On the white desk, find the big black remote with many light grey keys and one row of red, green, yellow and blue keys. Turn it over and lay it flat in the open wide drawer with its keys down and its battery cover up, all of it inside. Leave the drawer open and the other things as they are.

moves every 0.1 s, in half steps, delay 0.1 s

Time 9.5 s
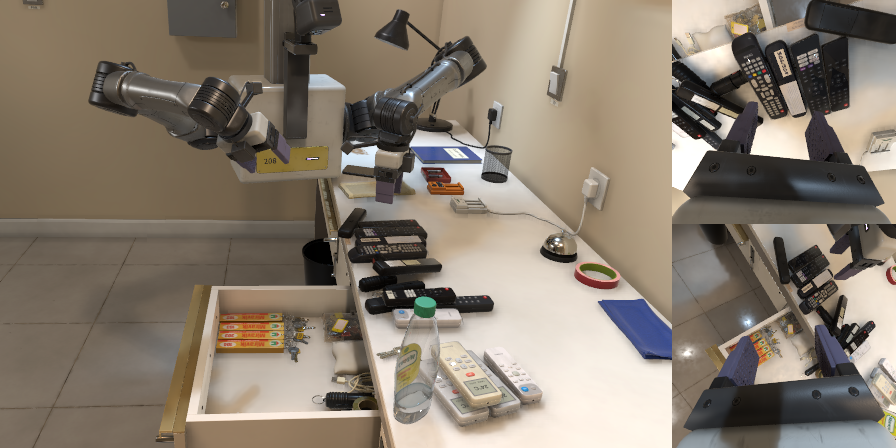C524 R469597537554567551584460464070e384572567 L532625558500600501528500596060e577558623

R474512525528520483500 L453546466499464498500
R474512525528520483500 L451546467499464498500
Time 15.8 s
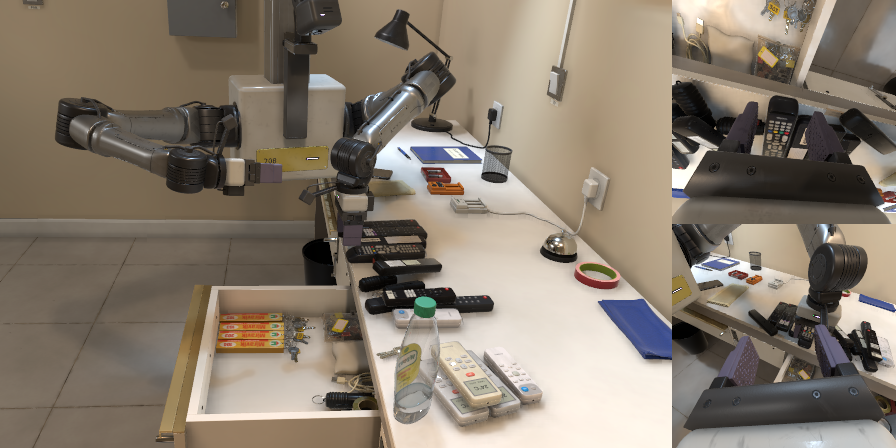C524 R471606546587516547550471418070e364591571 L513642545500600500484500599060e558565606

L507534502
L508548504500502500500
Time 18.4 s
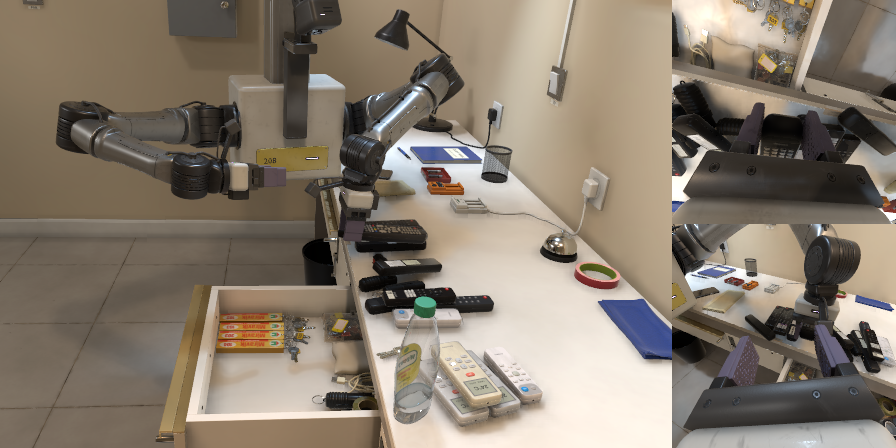C524 R474608546589511544546474415070e365593570 L513638545489599498485501599046e563566608

R524510499511508494500 L487424500494498535500e548502526
R526510500512508493500 L486426498494498538500e547506524
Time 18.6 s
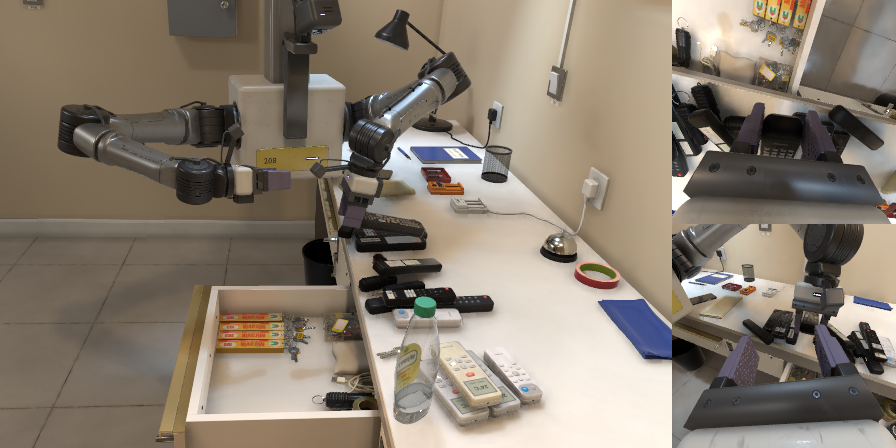C524 R478609546591506542542477412070e366596569 L512627545473596495484501599046e571565613

R526510500511508491500 L486428498494500538500e543510522
R524512499512510493500 L487434500494500538500e540516519
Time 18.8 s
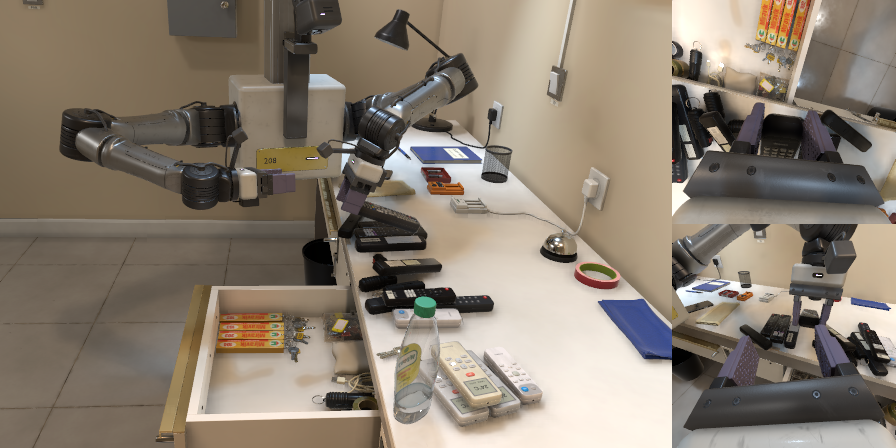C524 R480610546592501539539480410070e367598568 L510620545459591493484501599046e575566615

R527512499512510493500 L486440501494498538500e541522516
R527512499512508493500 L484452502494498538500e545540508
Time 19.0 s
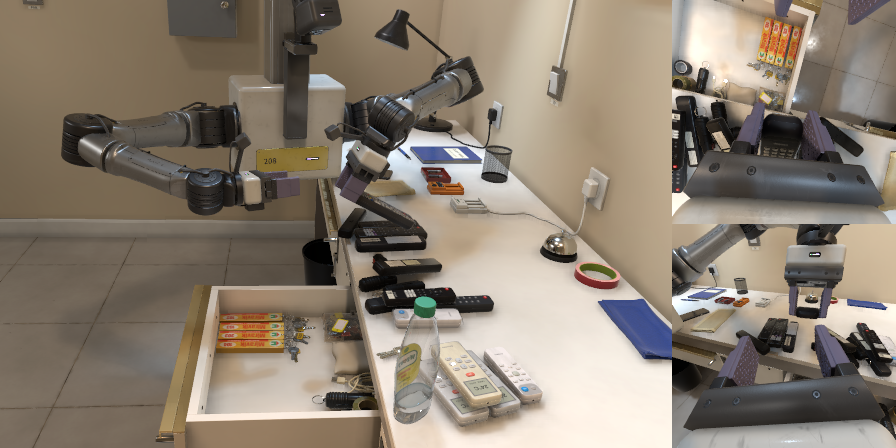C524 R483612546593497536535484408070e368600567 L508613545447584490483501599046e580568617

R524512499512508493500 L483464501494500538500e544554504
R524512499512508493500 L484470499494500538500e541566501
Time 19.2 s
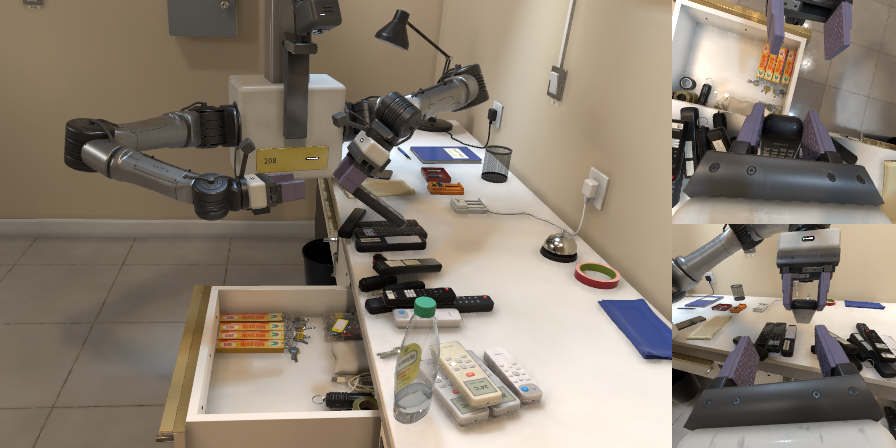C524 R486613546594493533532487406070e370603566 L507609546435575488483501598046e585574617

R524512499511510491500 L484472502494498538500e538568500
R524510499509510493500 L484472502494498538500e533570500
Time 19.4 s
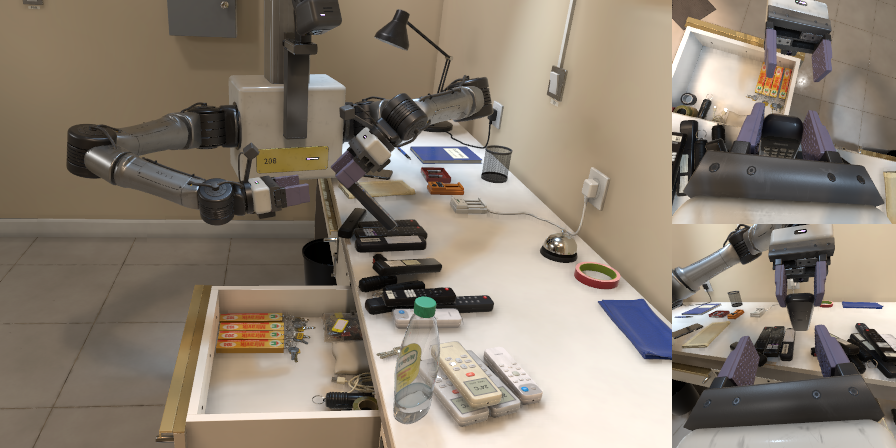C524 R488614546595490530529490405070e370605565 L505606546428568487482501598046e587578617

R523510500511508494500 L484472502494500538500e527570499
R523510500511506494500 L484474502494500538500e520572497
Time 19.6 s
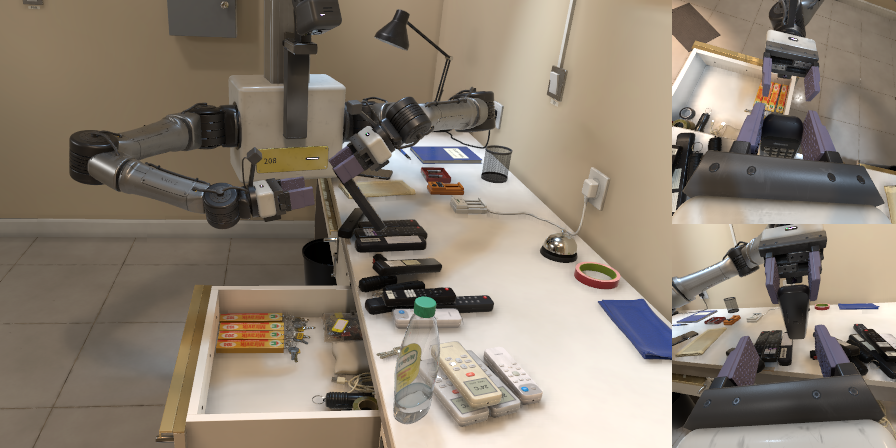C524 R492615546596485526525494403070e372609564 L503602546417553484482500598046e592589617

R522510498509506493500 L487472503492498539500e519574498
R516508498508506494500 L487474503493498536500e513574497
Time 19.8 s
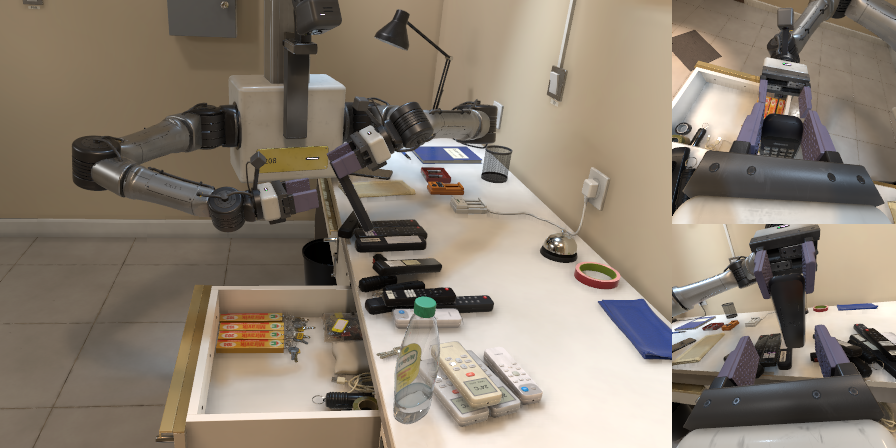C524 R494616546596482523523496403070e374613563 L502599546410540482481500598046e594597617

R510504500506504498500 L488476501495500532500e502566493
R507506499504504499500 L493482501497500525500e501554494
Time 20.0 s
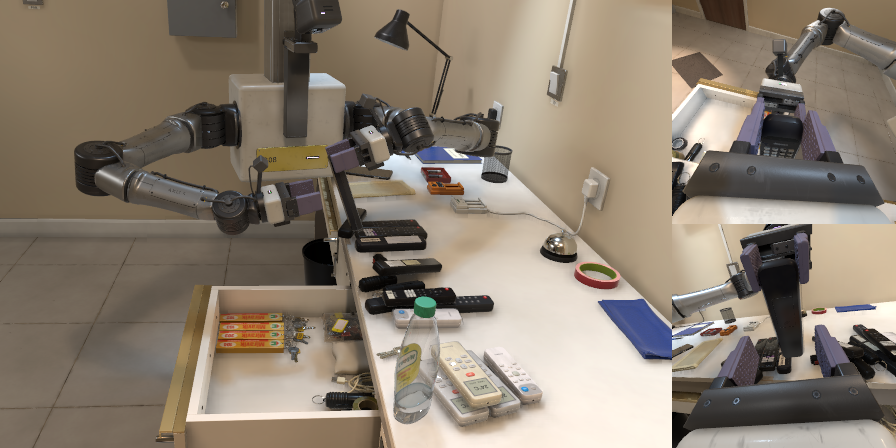C524 R495617546596481521521498402070e374614563 L500597547406529481481500598046e594604616

R506502498503504498500 L496488501498500517500e498538497
R504500499 L497494500e499518498
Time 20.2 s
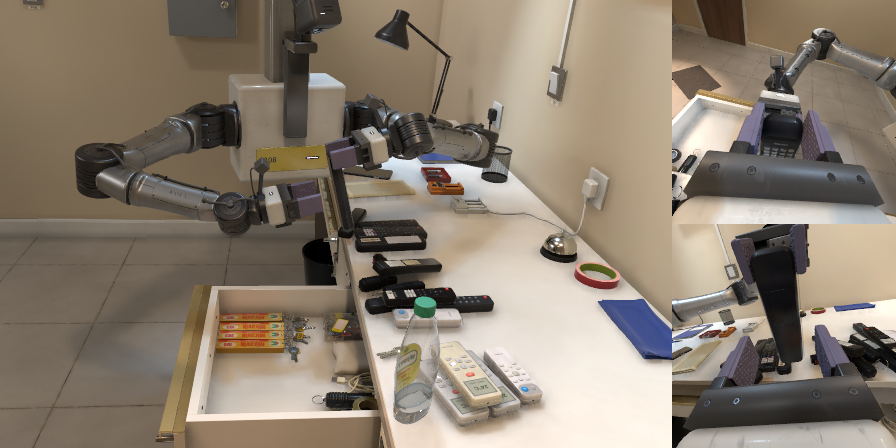C524 R496617546596480519520499402070e375615563 L500595547404523481481500598046e594607616

Le500510500
L498494501
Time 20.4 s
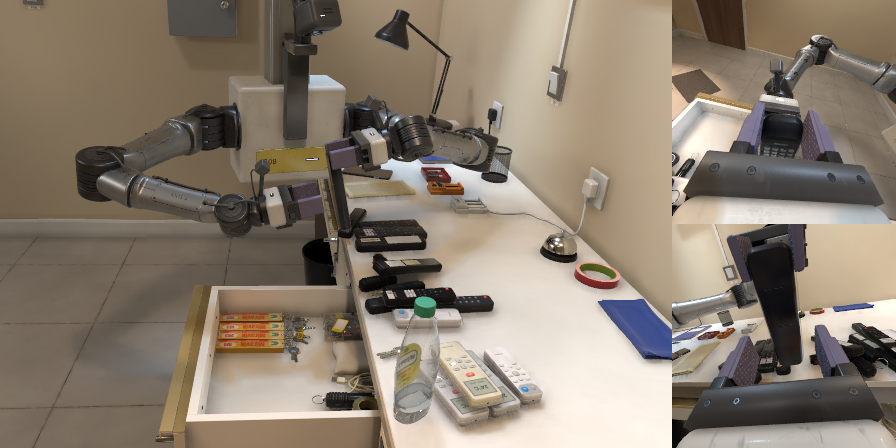C524 R496617546596479519519500402070e375616562 L500595547404521481481500598046e594610615

L500502500500500500500
hold
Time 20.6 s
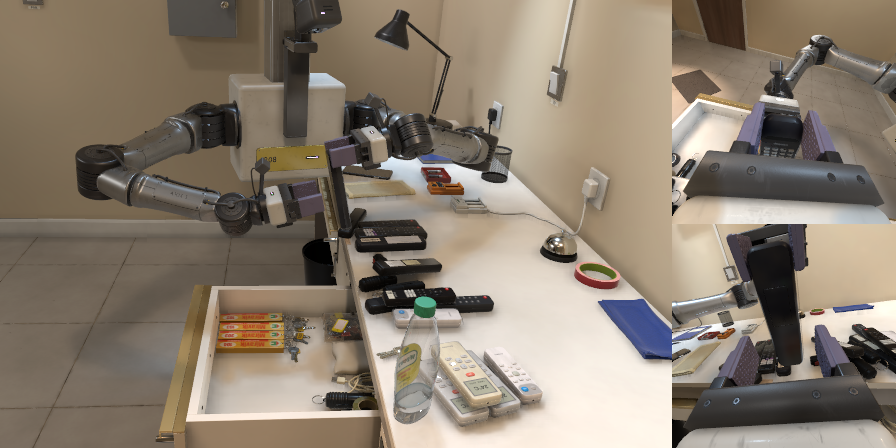C524 R496617546596479519519500402070e375616562 L500595547404521481481500598046e594609615

hold
R515496503500500500492
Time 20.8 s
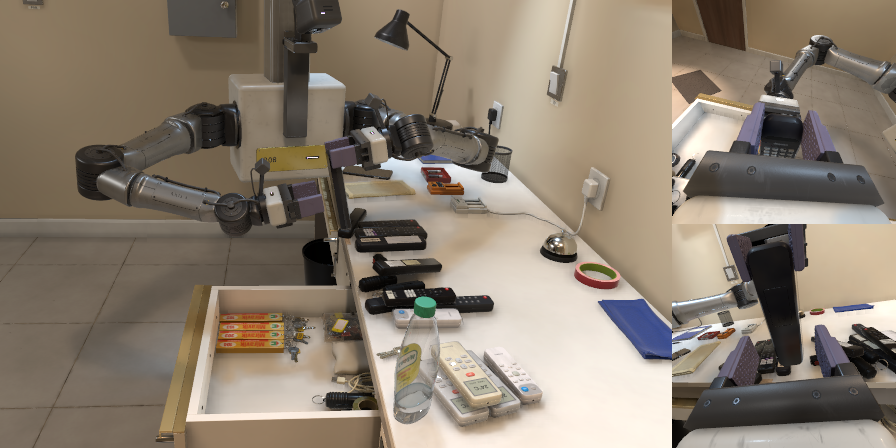C524 R496617546596479519519500402070e375616562 L500595547404521481481500598046e594610616

R532492505
R547490509
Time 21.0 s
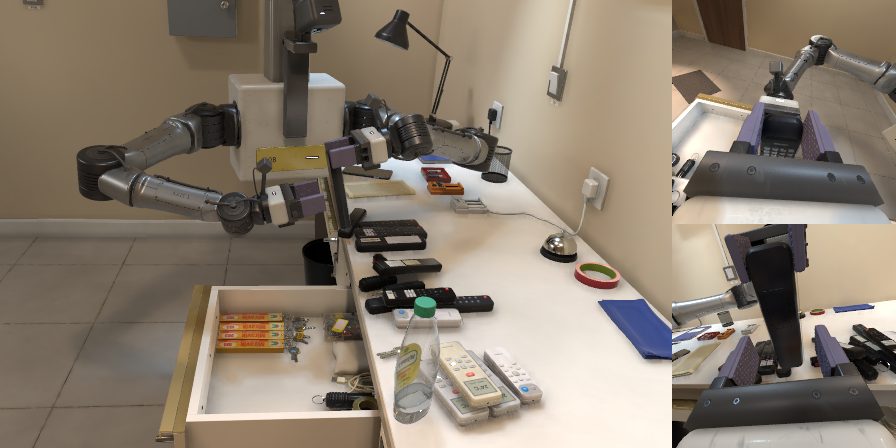C524 R498617547596479519519500402070e376616562 L500595547404521481481500598046e594610616

R553488509
R540492509
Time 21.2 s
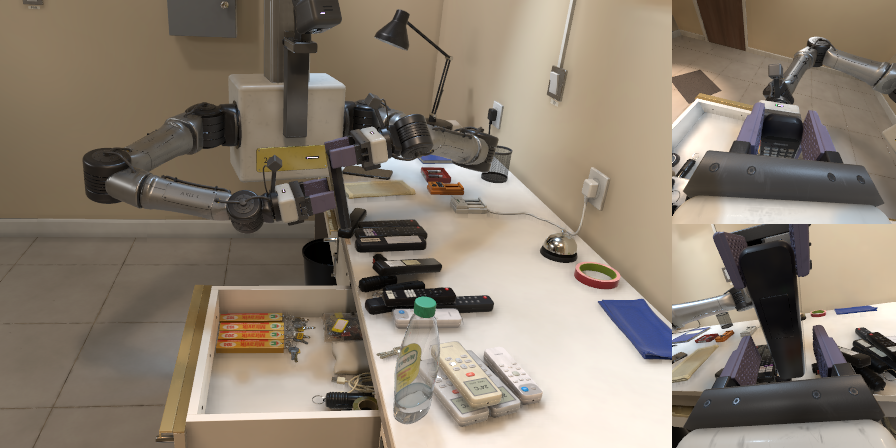C524 R505615548596479519519500402062e382617559 L500595547404521481481500598046e594610616

R521496504
R506500501
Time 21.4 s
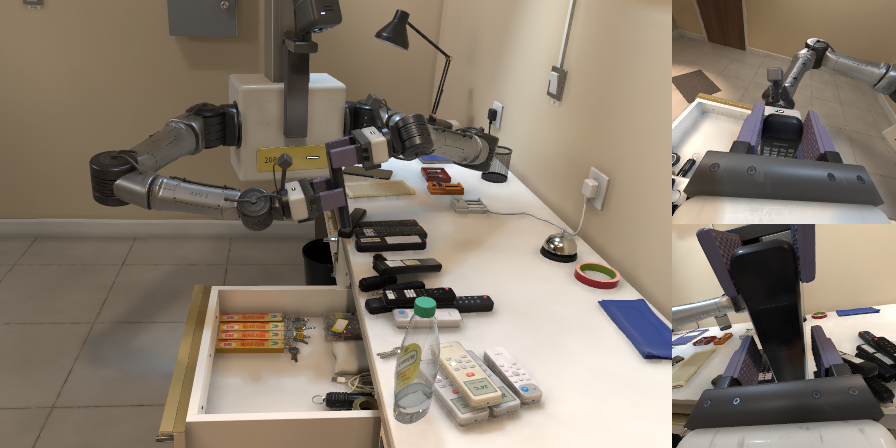C524 R508615548596479519519500402062e384618559 L500595547404521481481500598046e594610616

hold
R500500500500500500460
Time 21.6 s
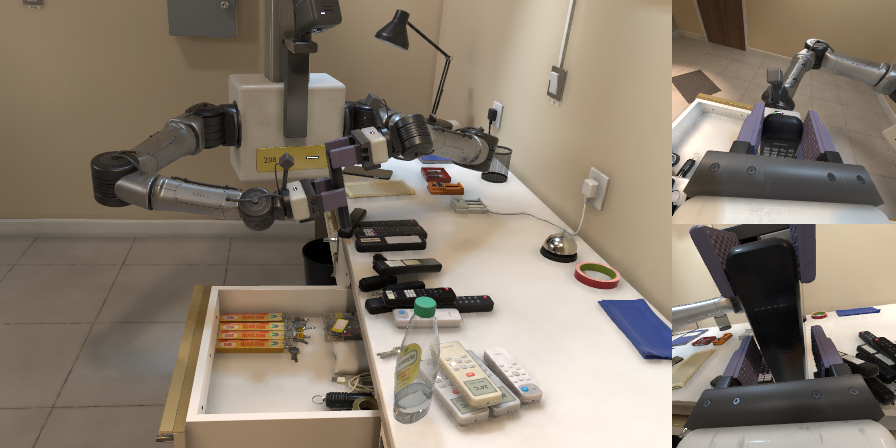C524 R508615548596479519519500402062e384618559 L500595547404521481481500598046e594610616

R501498502500500500460
R501498502500500500460
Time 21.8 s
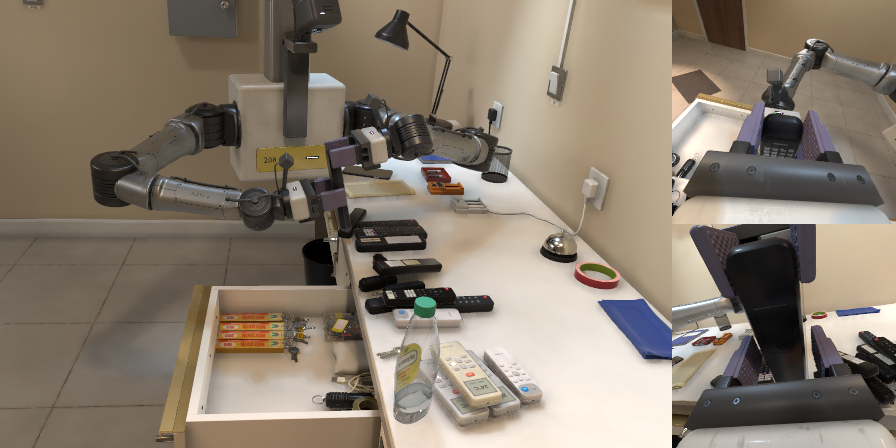C524 R508615548596479519519500402062e384618559 L500595547404521481481500598046e594610616

R500500500
R499500498500500500460
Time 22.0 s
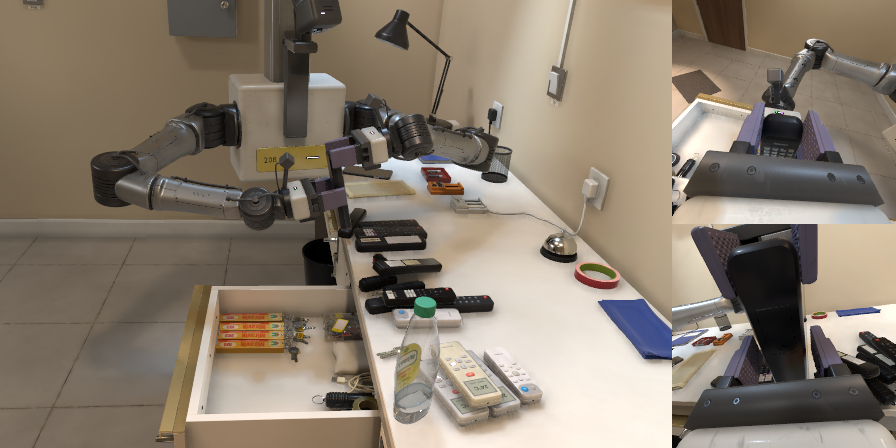C524 R508615549596479519519500402051e384618559 L500595547404521481481500598046e594610616

R500500500500500500460
R500500500500500500490
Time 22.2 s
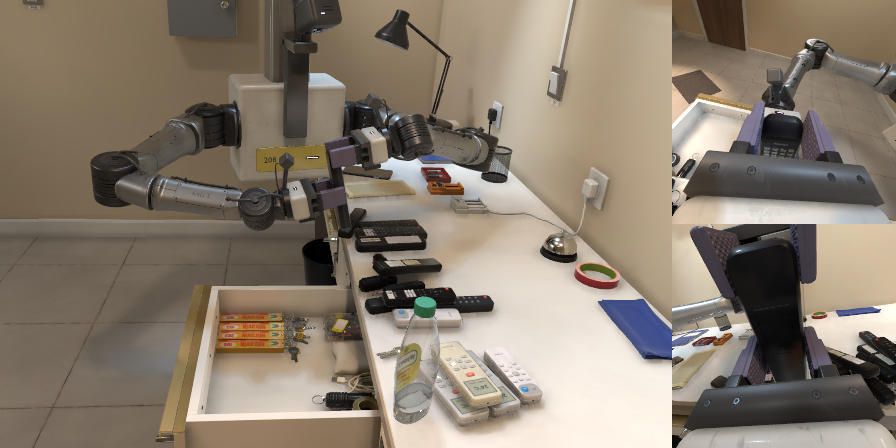C524 R508615548596479519519500402047e384618559 L500595547404521481481500598046e594610616

R500500500500500500490
R500500500500500500490
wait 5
L500500500500500500522
hold
hold
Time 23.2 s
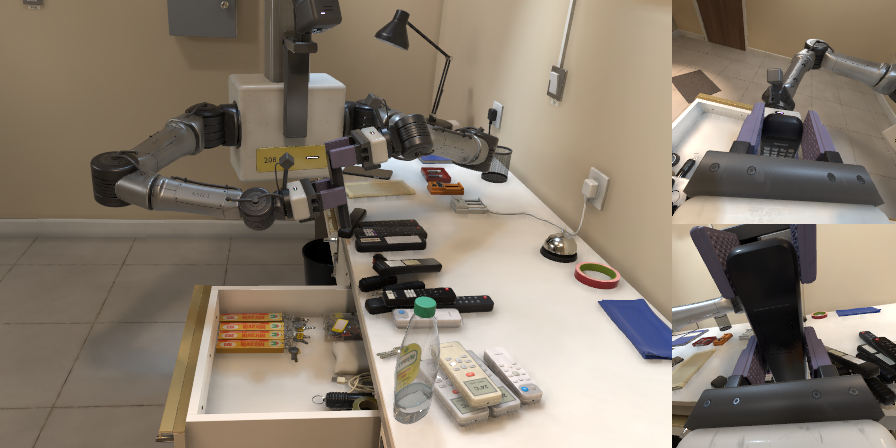C524 R508615548596479519519500402046e384618559 L500595547404521481481500598046e594610616

hold
hold
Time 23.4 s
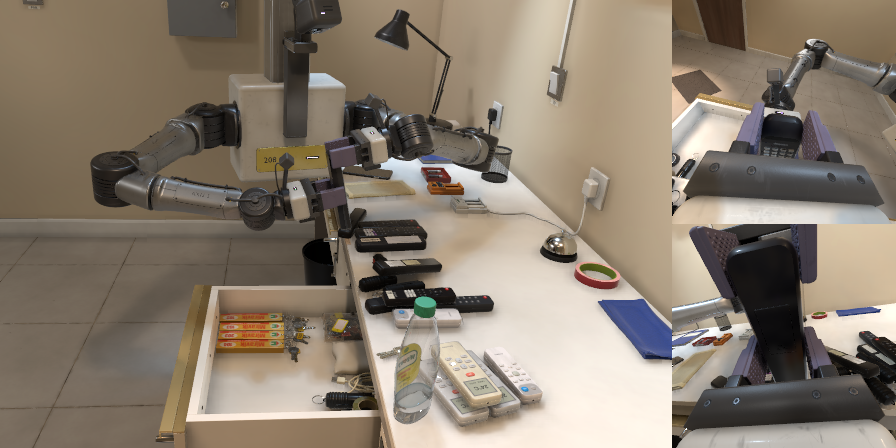C524 R508615548596479519519500402046e384618559 L500595547404521481481500598056e594610616

hold
hold
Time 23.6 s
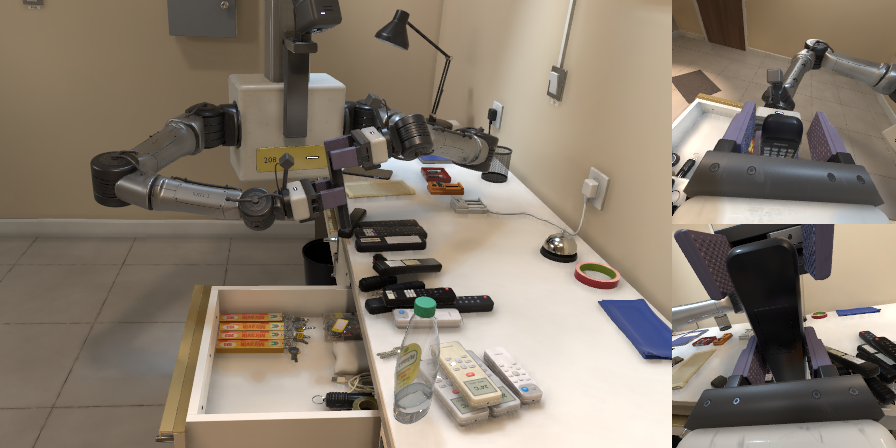C524 R508615548596479519519500402046e384618559 L500595547404521481481500598068e594610616

hold
R496498498 L506498501
R488500497500500503500 L515496503
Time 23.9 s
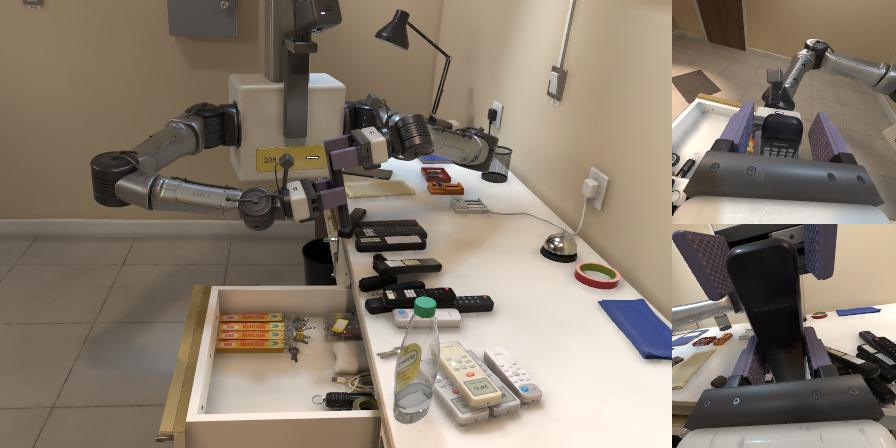C524 R508615548596479519519500402046e384618559 L500595547404521481481500598068e594610616

R477504493499500508500 L532492505
R466510486498500517500 L551488511
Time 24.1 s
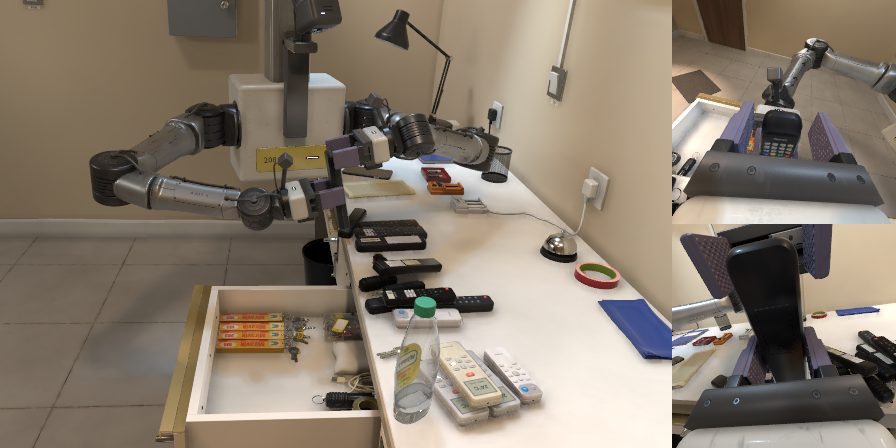C524 R506615548596481519519500402046e382616559 L502595547404521481481500598068e596610617

R463516476496500524500 L564486514
R469524466496500531500e485416509 L568486513e527520527
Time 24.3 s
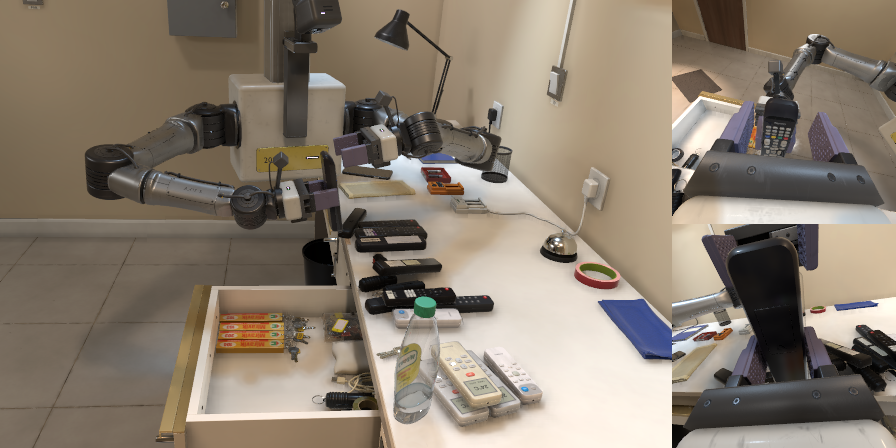C524 R503616547597486519519500402046e380613560 L507594548404521481481500598068e597610619

R474530460496502534500e501414507 L559486510
R476532456495502536500 L541490506
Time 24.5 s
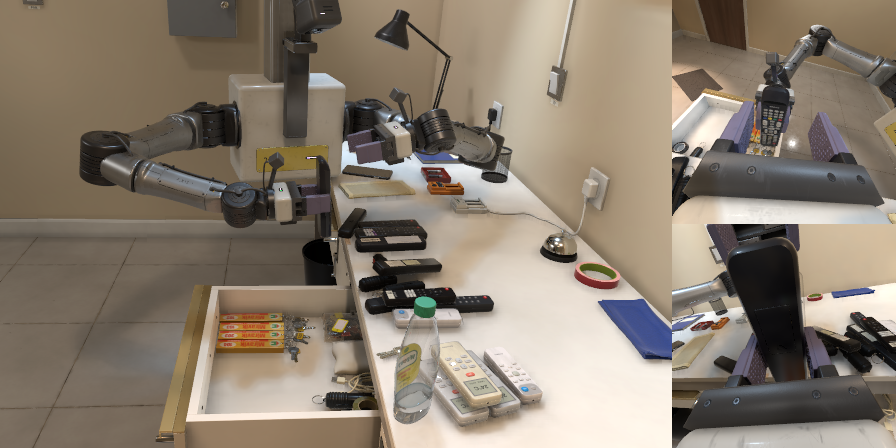C524 R499620542598500519519501402046e379600561 L516592550404521481480500598068e601613624

R477534454494502538500 L522494503
R477536454494502538500 L508500501
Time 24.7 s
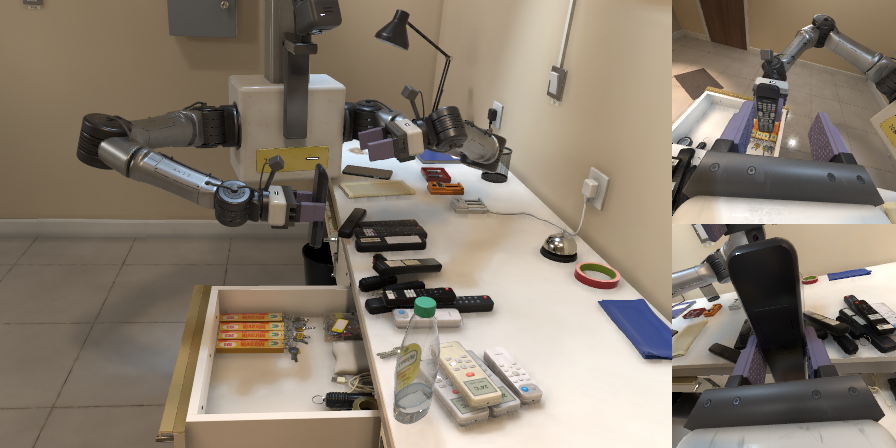C524 R496623537597514518518502402046e381592562 L520591551404521481480500598068e602613625

R477536454494502538500
R477534454494502538500
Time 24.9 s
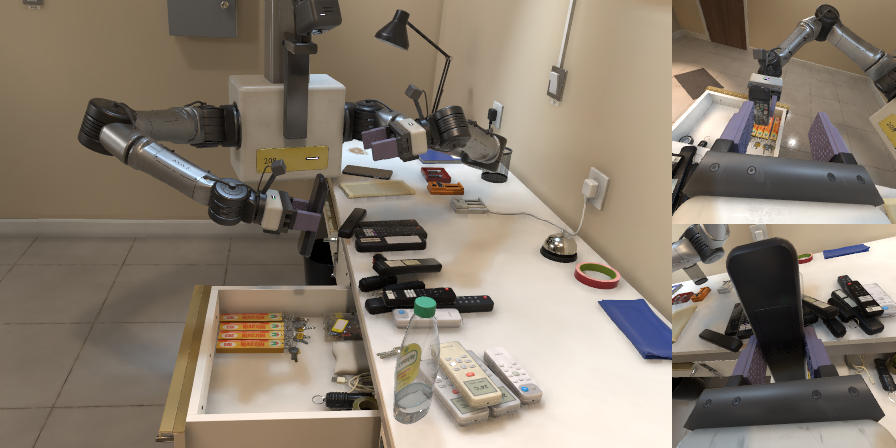C524 R494627532594528517517502401046e384585562 L520591551404521481481500598068e602613625

R477534454494502538500e534460501
R476534456495502536500e529478498
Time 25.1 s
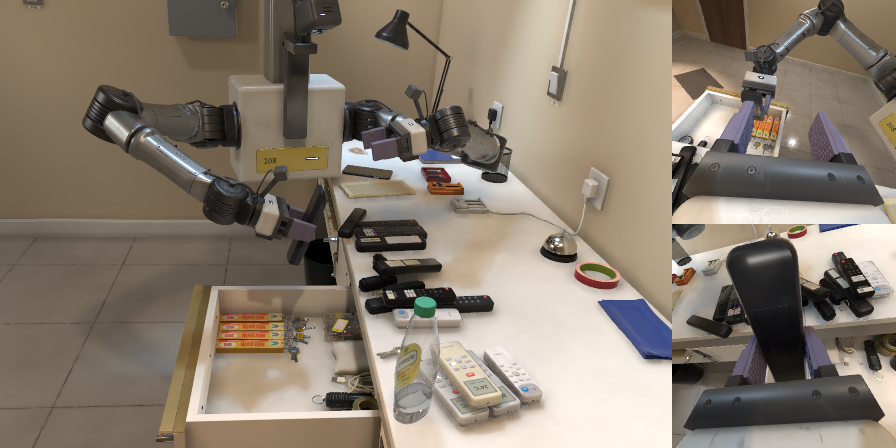C524 R491631527590542516516502401046e388580563 L520591551404521481481500598068e602613625

R476536456495502536500e530484497
R476536456495502536500e533490494
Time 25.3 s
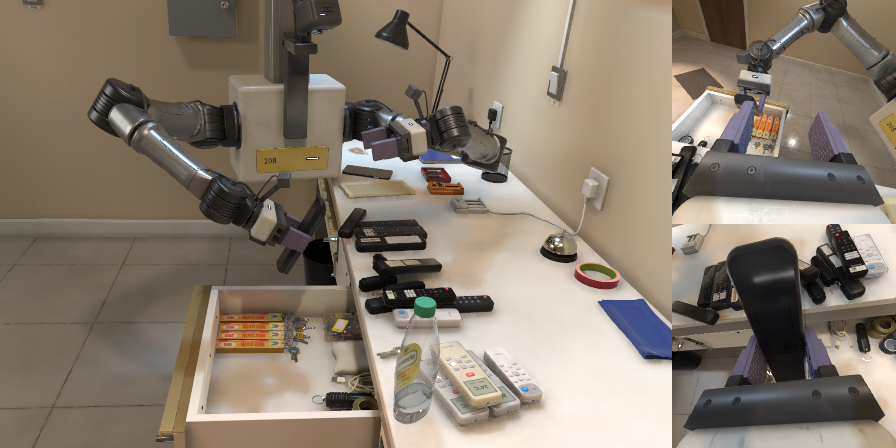C524 R488635522583554514515503401046e391578562 L520591551404521481481500598068e602613625

R478538459494502538500e537494492
R479544460494502538500e540500489
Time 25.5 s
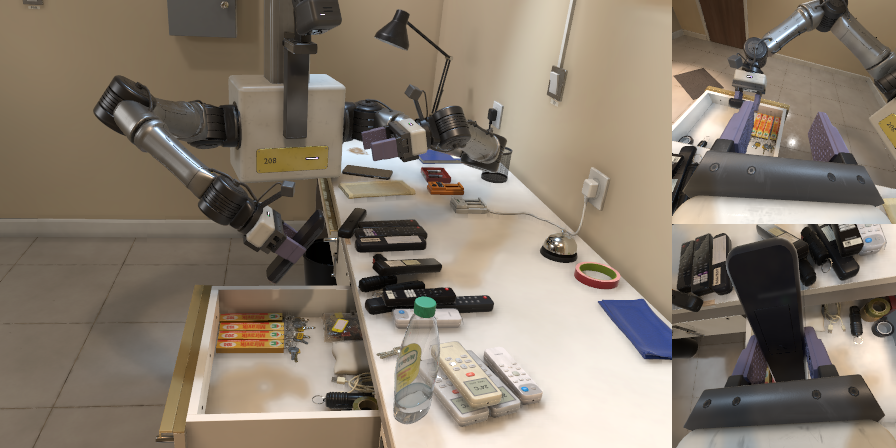C524 R486638519577563513514503401046e393578562 L520591551404521481481500598068e602613625

R483550462495502536500e544506488
R487556464495502536500e547516486
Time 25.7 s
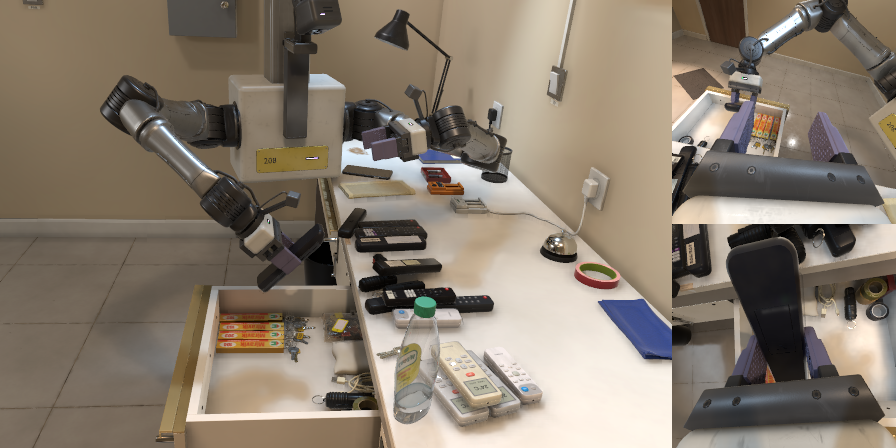C524 R483644513565576511513503401046e400579560 L520591551404521481481500598068e602613625

R487556464493502536500e546522484
R487554464493502536500e547524486
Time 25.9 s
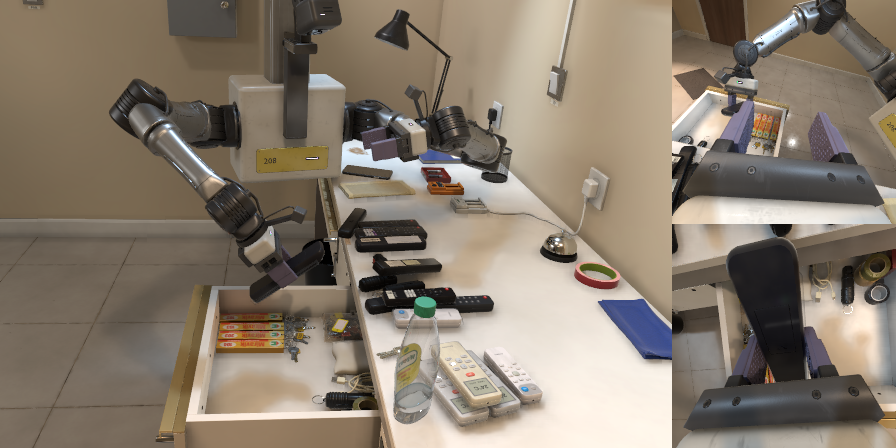C524 R482650509553584509512503401046e405581558 L520591551404521481481500598068e602613625

R487554464495502536500e549530487
R487556464495502536500e552540485
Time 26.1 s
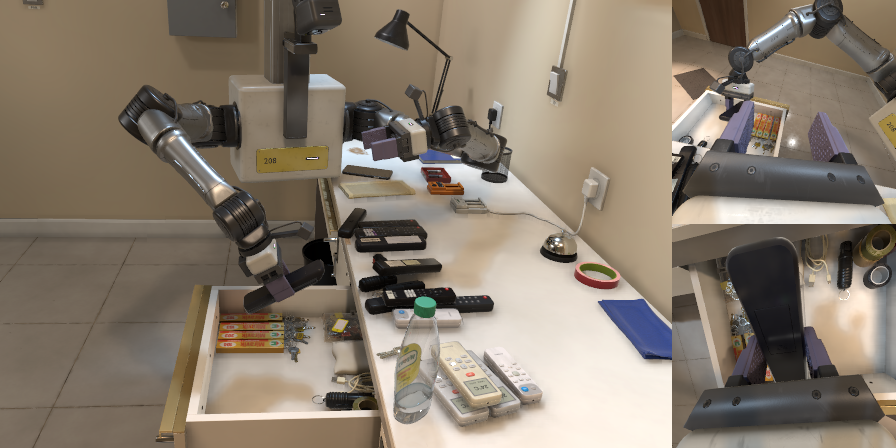C524 R480656505541591506511502401046e410585557 L520591551404521481481500598068e602613625

R487554464495502536500e551544488
R487554467494502535500e551548488
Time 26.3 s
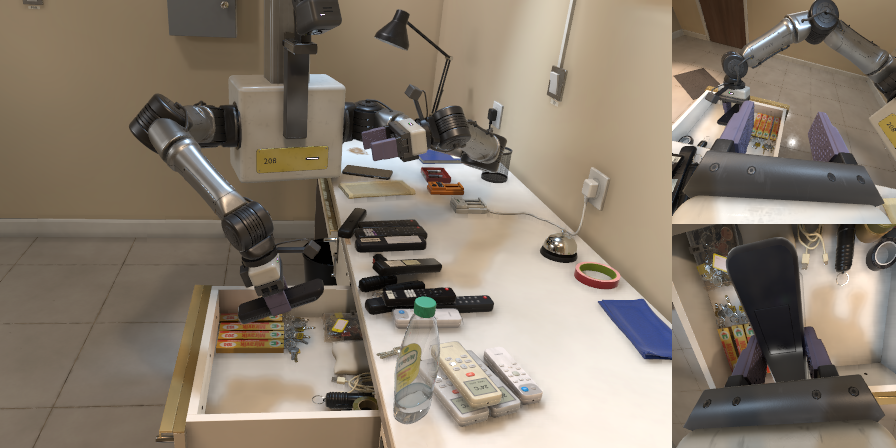C524 R479663501528596504510502401046e416590555 L520591551404521481481500598068e602613625

R488560471495500532500e547558489
R490568477495500526500e540568489
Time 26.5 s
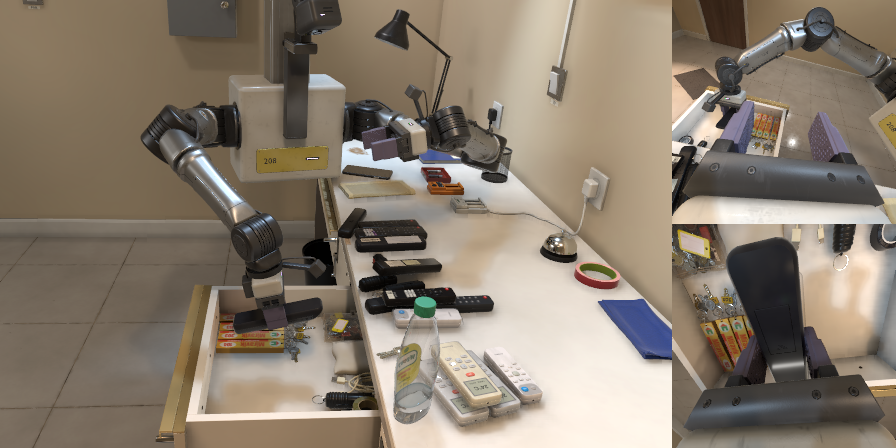C524 R477669498516599502509501400046e421596554 L520591551404521481481500598068e602613625

R493578485496500521500e531574494
R497588492497500512500e518582496
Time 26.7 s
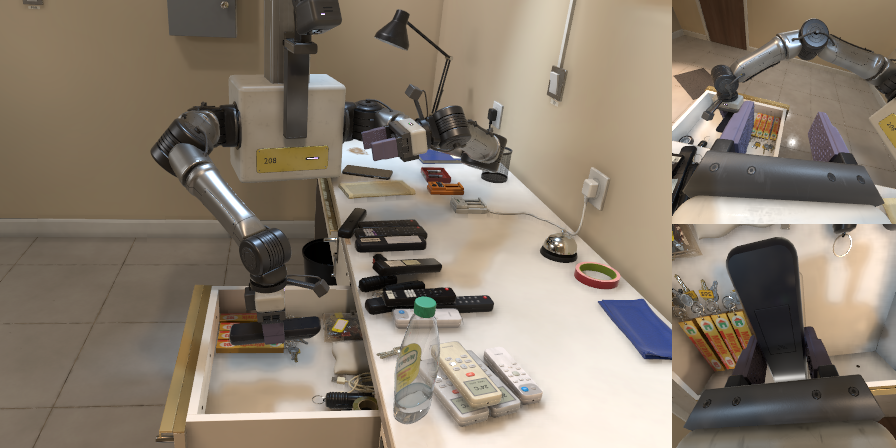C524 R477674496508600501509501400046e423600553 L520591551404521481481500598068e602613625

R499584498498500507500e514576499
R498572501498500504500
